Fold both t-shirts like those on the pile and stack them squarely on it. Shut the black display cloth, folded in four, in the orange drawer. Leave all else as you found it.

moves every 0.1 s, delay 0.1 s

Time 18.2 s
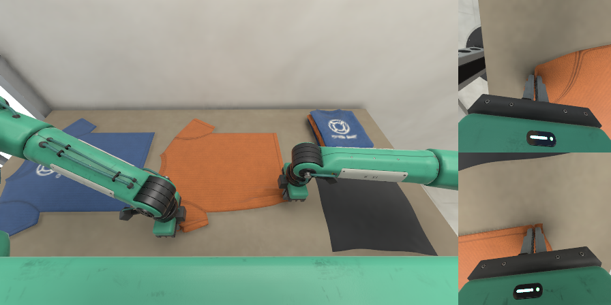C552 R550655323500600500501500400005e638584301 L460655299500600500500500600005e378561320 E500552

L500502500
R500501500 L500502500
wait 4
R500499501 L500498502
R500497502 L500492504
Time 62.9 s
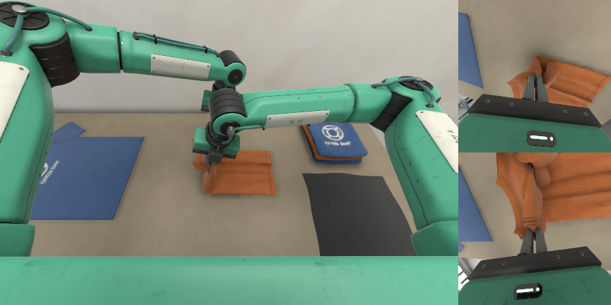C553 R487619332474596509597526499007e592567334 L488619370474596494597526500005e421537335 E500552

R524507498500499506500 L523506498501500507500e538504505
R526509498500499507500 L525508498502501508500
R525510498500500508500 L526509498502501508500
R524511498500500509500 L524511498501500508500
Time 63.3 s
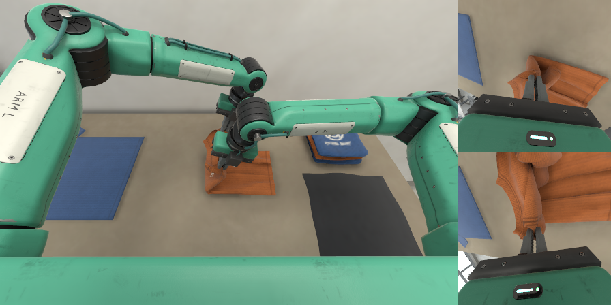C553 R497622332465593509594535500006e606571328 L498623369464593496593536499005e435538337 E500552

R523512498500500508500 L522512498501500508500
R522514499500500508500 L520513498501500508500
R520515498500500508500 L519513498501501508500e540515497
R518516498500500508500 L517515499501500508500e538516495
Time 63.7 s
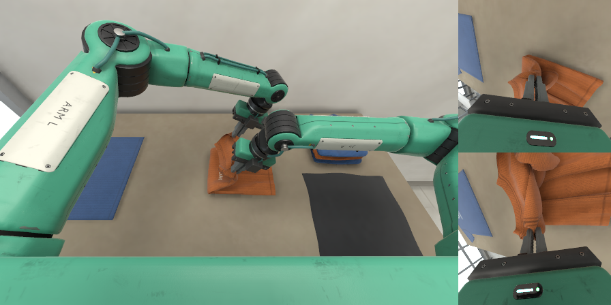C553 R507628331454588509589546500006e622578318 L507628369453588496588547500005e451544337 E500552

R517517498500500508500 L517517498500500508500
R516520498500500508500 L516520498500500508500
R516521499500500508500 L515520498501501508500
R515522499500500508500 L514521498501501508500
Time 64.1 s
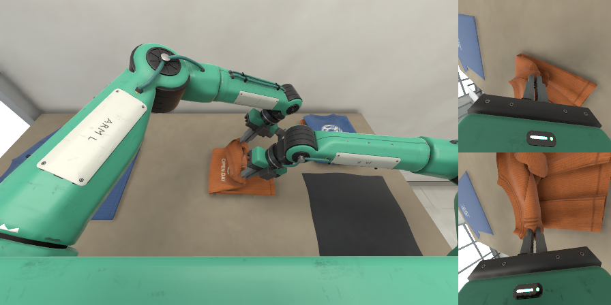C553 R513635331445583509583555500006e633583306 L514635369444583496583556500005e466552335 E500552

R513522499500500508500 L512521498500500507500
R509519498500500507500 L509519498500500506500e524534489
R507515499500500505500 L507516499501500505500e518535490
R504511499500500503500 L505512499501501503500e510531492
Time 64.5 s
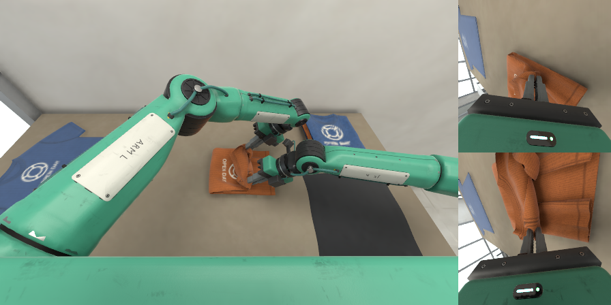C552 R519645331435576509576565500006e639587296 L519645369435576497576565500005e478564330 E500552

R502508499500500502500 L502508499500500502500e507528494
R501504499 L499503499500500501500e504517497
Le501507498
L499498499
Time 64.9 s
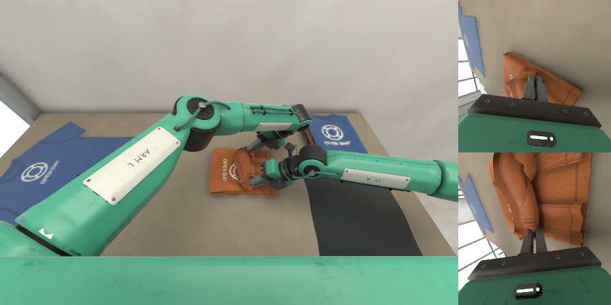C553 R520648331433574509574567500006e641589293 L520648368433574496574567500005e480574328 E500552

hold
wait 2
R498499499 L498499499
R497499499
R497499499
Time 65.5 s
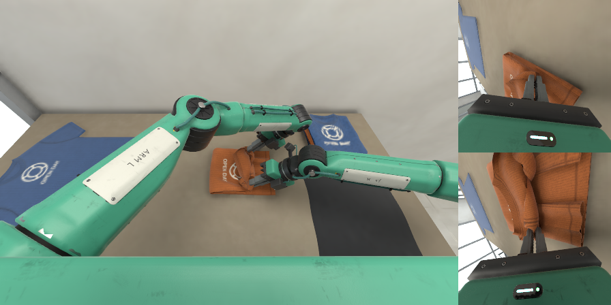C552 R520648331433574509574567500006e641589293 L520648368433574497574567500005e480574328 E500552

L498499499
hold
hold
R499498499500500499503 L499498499500500499505
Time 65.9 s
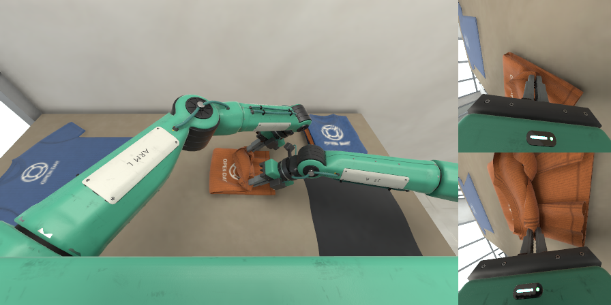C552 R520648331433574509574567500006e641589294 L520648368433574497574567500005e480574329 E500552

R500497499500500498512 L499497499500500497514
R500496499500500497500 L498496499500500496500
R499496499500500496510 L498495499500500496524
R499496498501500496500 L499495498500500497500
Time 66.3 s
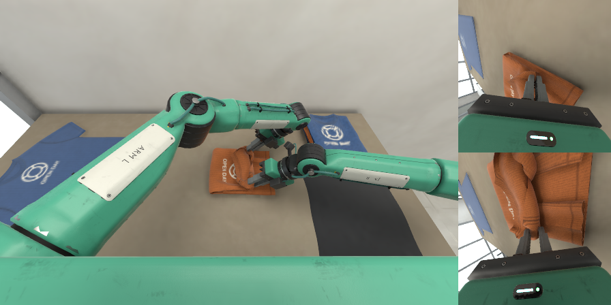C552 R520647331436576509576565500027e641588294 L520647369436577497577564500005e477573330 E500552

R500495498501500496503 L500495499500500497527
R503494499500500495500 L503494499500500495500
R505493499500500494504 L505493499500500494504
R508493499500500493500 L507492499500500493500
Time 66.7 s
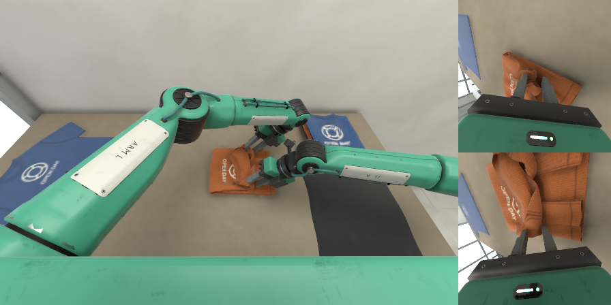C552 R521645331441580509580559500035e640587296 L521645369440580497580560500035e474571331 E500552

R510492499500500493503 L509491498500500493503
R510490499500500493500 L510490499500500493500
R509490499500500493500 L510490499500500493500
R506490499500500493500 L506490499500500492500
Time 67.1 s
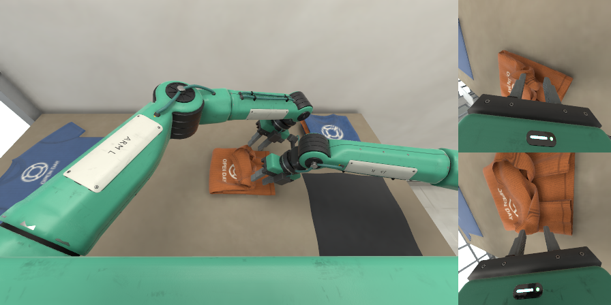C552 R525642331449586509586551500038e640583297 L525642369449586497586551499038e472568333 E500552

R503490499500500492500 L503489499500500492500
R500488499500500491500 L500489499500500491500
R499488499500500490500e488488518 L499488498500500490503
R498487500500500490500 L497487498500499490500
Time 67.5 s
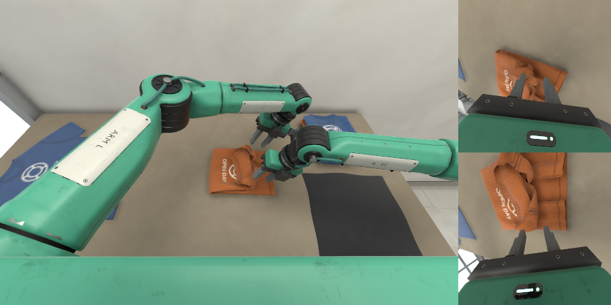C553 R527637331459591509591541500038e638580300 L527637368459591497591541499038e466566335 E500552

R496486500500500490500 L496485497500499491500
R495485500500500490500 L495485497500500491500e476491505
R494486499500500491500 L494486497500500491500e477491505
R496491499500500494500 L495490498500500494500
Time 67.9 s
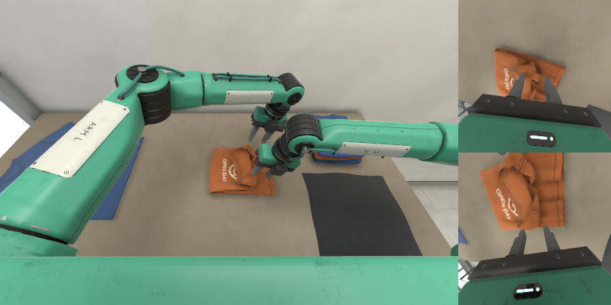C553 R526632331472596509596528500038e632575309 L526632368472596497596528500041e456562337 E500552

hold
R500499499 L500499499
hold
hold
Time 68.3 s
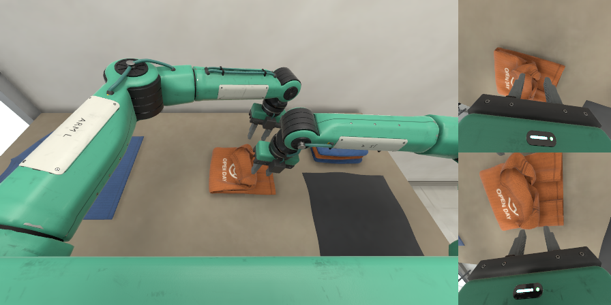C553 R525629331476597509597524500038e630572312 L525629368476597497597524500041e452559338 E500552

hold
R498499499 L498500499
R498499499 L498500499
hold
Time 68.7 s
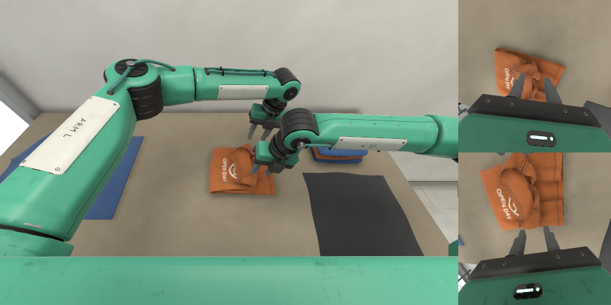C553 R525629331476597509597524500038e630572312 L525629368475597497597525500041e452559338 E500552

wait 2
R496500499 L497499499500500499497
R494500500501500499496 L494499498499500498493
R491500500501500498500 L490500498499500498500
R488500501501500497492 L487500498499500497494
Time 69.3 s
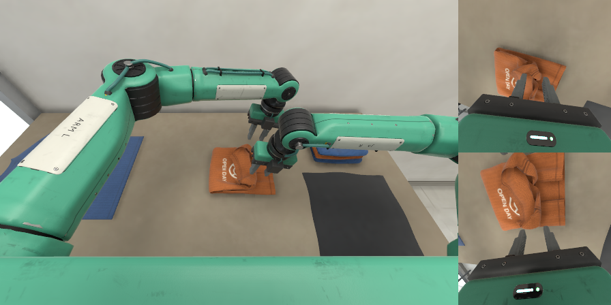C553 R524630331476597509597524500036e628573313 L524629368477597496597523500034e450560338 E500552

R485500501501500496500 L484500497498500496500
R483501502502500495492 L481501496498499496493
R481503502502501495500 L479503496498499495500
R480504501502501494492 L479504496498500495492
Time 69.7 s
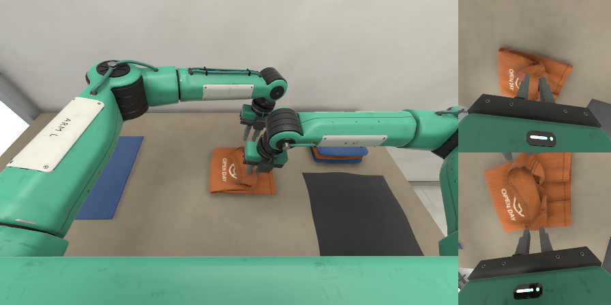C553 R519630332481598511598519500020e621573319 L518630367481598494598519500021e441561339 E500552

R480505502502500494500 L479504496497500494500
R481506502502500494495 L480505495497500494495e473504498
R483506502502500494500 L480506496497499494500e473506497
R483507501503500495500 L481506496498500495500e476506497
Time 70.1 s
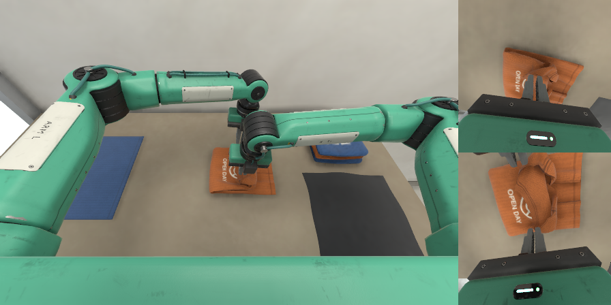C553 R511633333490599513599510500004e609573327 L510633365489599490599511499007e429564339 E500552

R483509501502500496500 L481508496498500496500e477511496
R483510502502500496500 L481509496498500496500e479510496
R484512502501500497500 L481512496
R485517501501500497500 L482515496499500497504
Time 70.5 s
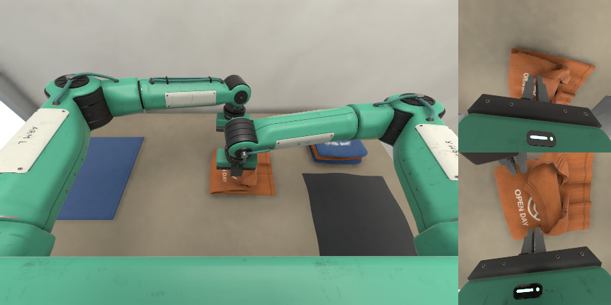C553 R504637335496599516600504500004e598575331 L502637364496599487600504499007e419567337 E500552

R489517501501500498500 L487516497499500497504
R494517500501500498500 L492518498499500497504
R498517499 L496518498500500499497
R500516500 L499517499
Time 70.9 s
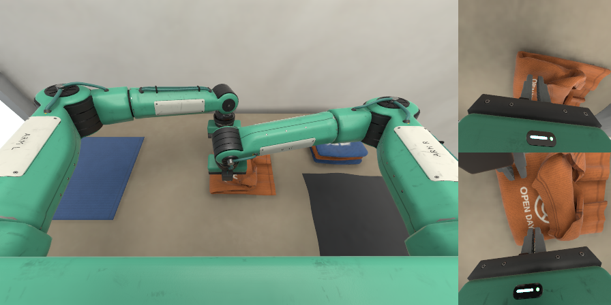C553 R500645335500599517600500500004e591578333 L497644363500599486600500499011e412572335 E500552

R501514499 L500515499
R501511499 L500512499500500500497
R500508499 L500508499
R499506499 L500506499500500500507
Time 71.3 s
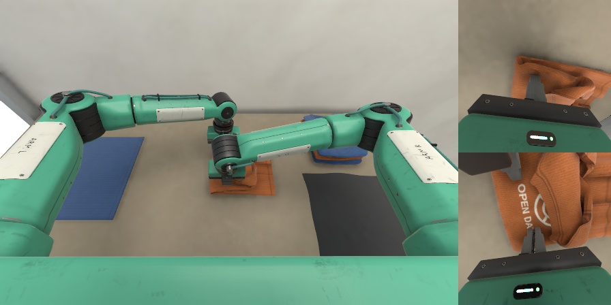C553 R500651335500598517600500500004e590582333 L496651363500599486600500499000e412575335 E500552

L500503499
hold
hold
hold
hold
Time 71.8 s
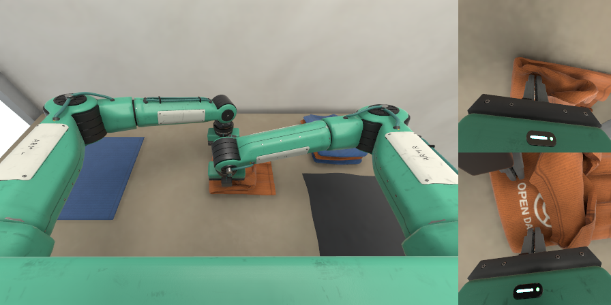C553 R499653335500598517600500500004e590583333 L496652363500599486600500499004e413577335 E500552

hold
hold
R502499500 L502499499
hold
R502500499
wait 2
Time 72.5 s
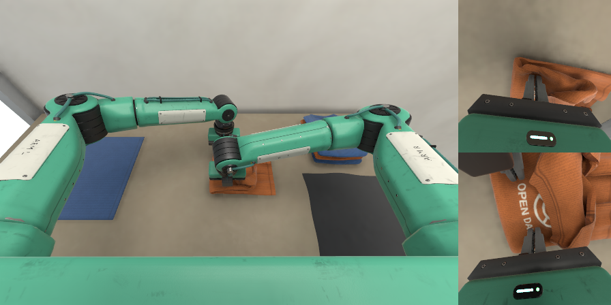C553 R500653335500598517600500500004e590583332 L497652363500599486600500499004e413577335 E500552

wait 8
R502499499500501500509 L502500499500499500509
R503499499500501500518 L504500499500499500518
R505499499 L505500499501500499500
R505499499500500500509 L505500499501500499509e506499502
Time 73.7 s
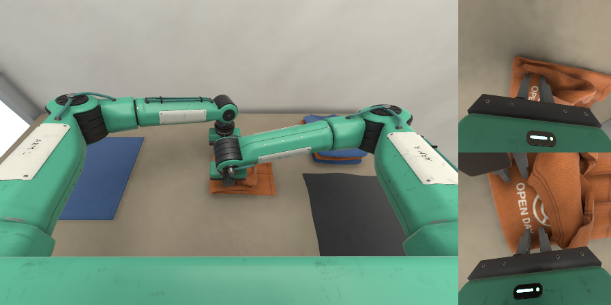C553 R501653335500599517600500499022e591583332 L497652363500599486600500500022e414577335 E500552

R505499499 L505500499
R505499499500500499508 L506500499500500500509
R505499499 L506500499
R505499499500500499509 L505500499500500499510
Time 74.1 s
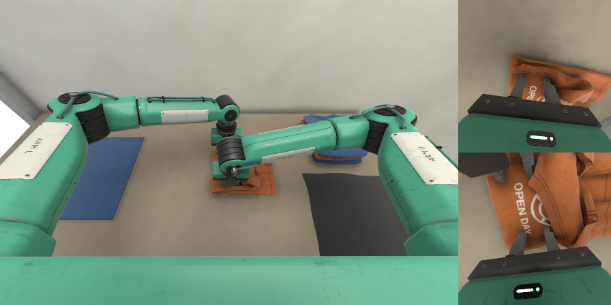C553 R502653335500599517600500499038e593582332 L499652363501599487600499500038e415576335 E500552

R505500499 L505500499
R505500499500500500509 L505500499500500499509
R506499499 L506500499
R506499499500500499509 L506500499500500499510
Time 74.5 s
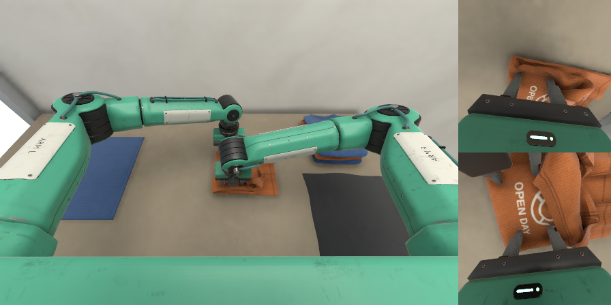C553 R505653335502599517600499499056e595582331 L502652363502599486600498500055e417577336 E500552

R505499500 L506500499
R504499500500500499508 L505500499500500500509
R505499499 L505500499500500500500
R506500499501500500509 L505500499500500499509
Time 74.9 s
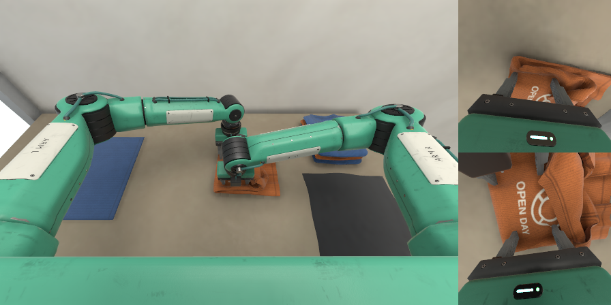C553 R507652335503599517600498499073e596581331 L504652363502599486600497500073e418577336 E500552

R506499499 L505500499
R505499499500500499509 L505499499500500500510
R504499499 L506499499500500500500
R504499499500500499509 L506499499500500499508
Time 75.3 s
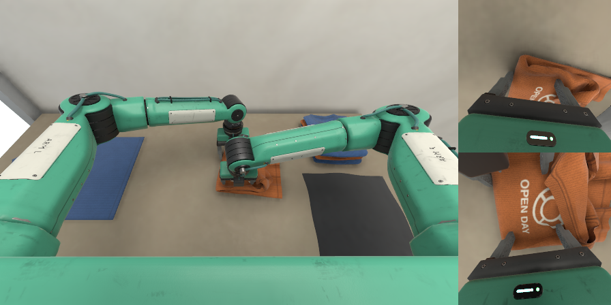C553 R509652335503598518600497499091e598581330 L506652363503599486600497500091e420577336 E500552

R505499499 L505499499
R505499499500500500509 L505499499500500500509
R505499499 L505499499
R505499499500500499500 L505499499
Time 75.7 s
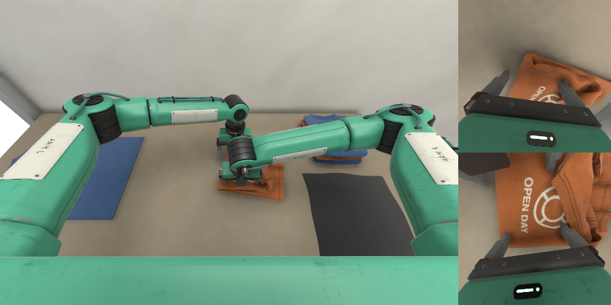C553 R511652335504598518600496499109e600580330 L508652363504599486600496500108e422578336 E500552

hold
hold
L500500499501500499500
hold
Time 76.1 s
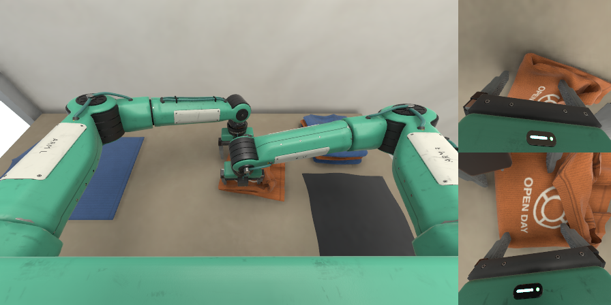C553 R513652335504598517600496499109e601580329 L509652363504599486600496500108e423578336 E500552

hold
hold
hold
R500501500500499501500
R499503500500499503500
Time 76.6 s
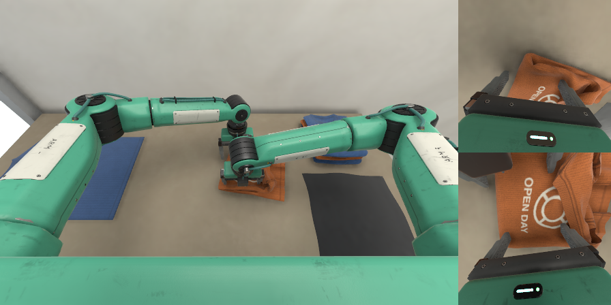C553 R513652335504598517600496499109e600580329 L509652363505599486600495499108e422578336 E500552

R499504500500500503500
R499504499500500503500
R499503500
R499503500
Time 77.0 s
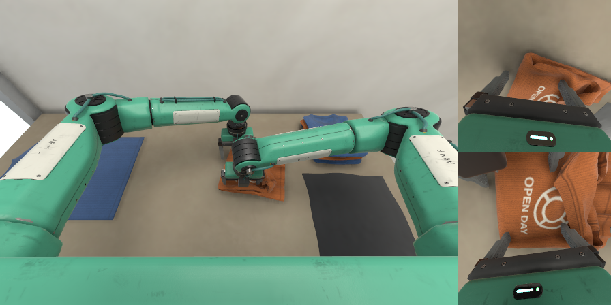C553 R512654335500598517600500500108e602581328 L509652363505599486600495500108e422578336 E500552

hold
R499501499
hold
R499502500
hold
R500502499
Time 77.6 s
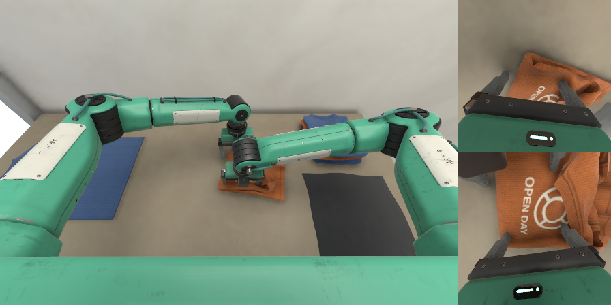C552 R512654336500598517600500500108e602582328 L509652363505599486600495500108e422578336 E500552

hold
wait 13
L499496500498499504500
L498493500497499509500
L499492499497500511500
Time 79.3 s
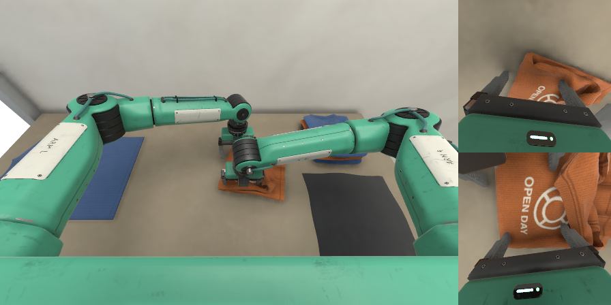C552 R512654336500598517600500500108e603582328 L509651364501599485600499500108e423578337 E500552

L499494499497500510487
L501496499496500507500
L503499498496500505471
L506500497496499503500e517500501
